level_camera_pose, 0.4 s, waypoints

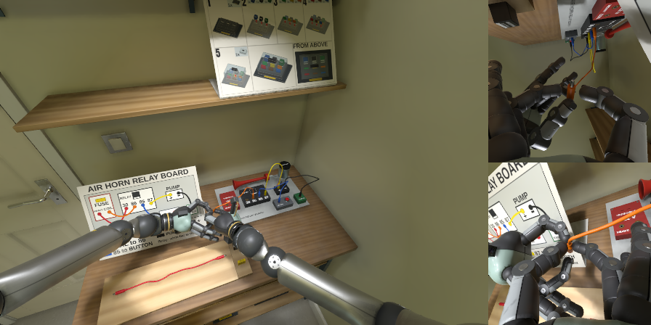R -112 620 449, -56 40 72, 82 41 41, 4, tips 0 -11 144, 23 85 142, 0 11 146, -23 82 143. L -122 641 456, 87 28 40, -34 -23 91, 21, tips 0 21 129, 23 -91 138, 0 -17 131, -23 -90 139. Base. Camera 791, 0 64 77, 100 0 0
R472655362444540572582541541004t500500500i500500500m500500500r500500500 L470660364587528540466477591021t500500500i500500500m500500500r500500500 B500500500

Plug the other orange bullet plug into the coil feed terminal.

R472655362444540572582541541000t500519491i500496502m500471483r500496501 L467660363587528540466477591022t500499500i500489491m500499500r500487491
